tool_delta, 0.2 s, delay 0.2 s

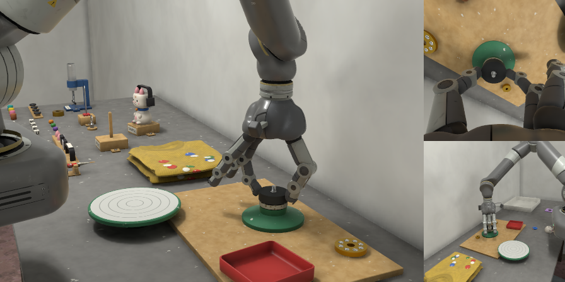R 113 376 974, -1 100 1, -85 -1 52, 49, tips 0 -38 176, 30 112 167, 0 34 178, -30 111 168. Camera 453, 0 28 96, 100 1 0

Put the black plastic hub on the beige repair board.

R500500483500500500485t500511498i500487508m500485497r500489506
